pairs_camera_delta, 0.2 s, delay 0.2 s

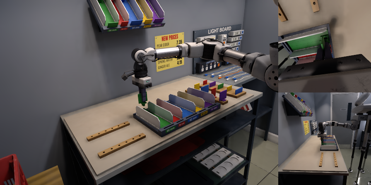R 20 32 946, 9 93 35, -54 -25 80, 4. Base. Camera 484, -9 -93 -36

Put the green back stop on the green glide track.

position x=+1 y=+12 z=+5 rotation rx=-0.1 ry=-0.1 rz=+0.2 grip=-4
